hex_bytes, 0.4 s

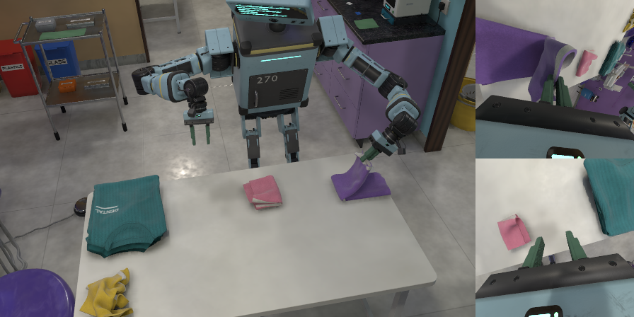R -192 1102 1389, 2 93 -37, -100 0 -6, 44. L 449 1224 1388, -66 74 -13, -73 -67 -9, 7. Base. Camera 2172, -3 65 76, 100 5 0

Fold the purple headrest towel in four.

8008008008008008009A78095F57F47157F17D8F65800800800
